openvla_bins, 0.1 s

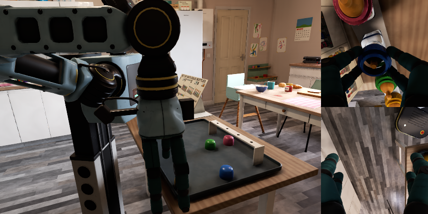R 3 110 321, 5 96 29, -16 -28 95, 112, tips 19 -66 131, 19 66 131, -19 66 131, -19 -66 131. L 39 -90 1487, 5 96 29, -99 9 -14, 36, tips 19 26 130, 19 -26 131, -19 -27 131, -19 27 131. Base. Camera 492, -5 -96 -29

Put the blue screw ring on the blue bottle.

128 128 128 128 128 128 255 128 128 128 128 128 128 128 128 128 128 128 128 128 132 129 128 128 128 49 128 128 128 128 128 128 128 128 128 128 128 128 128 128 128
